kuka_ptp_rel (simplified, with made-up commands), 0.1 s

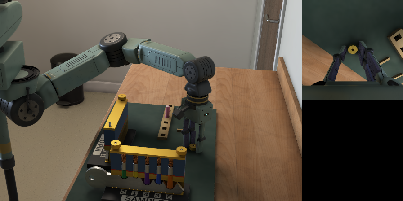R joints -40 109 86 89 71 94 93, 764 -66 34, 0 0 -100, -60 80 0, 35. Torso joints 570. Base. Camera 616 -1220 744, 1 90 -44, 100 0 2

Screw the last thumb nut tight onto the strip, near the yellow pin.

GRIP(19.7)
